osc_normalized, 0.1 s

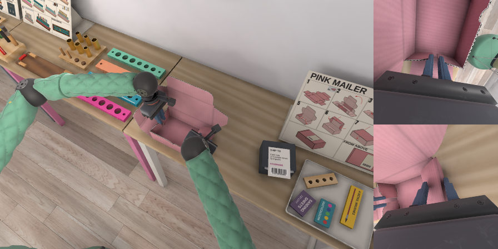R 864 -136 69, 56 25 -79, 12 -97 -22, 39. L 825 63 71, 2 -14 -99, -99 -11 0, 12. Base. Camera 502 -427 959, 36 37 -86, 64 -76 -7

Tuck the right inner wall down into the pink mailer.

[-0.002, -0.001, -0.014, -0.075, -0.042, 0.000, 0.52, 0.001, -0.005, -0.010, 0.000, 0.000, 0.000, 0.76, 0.000, 0.000, 0.000]
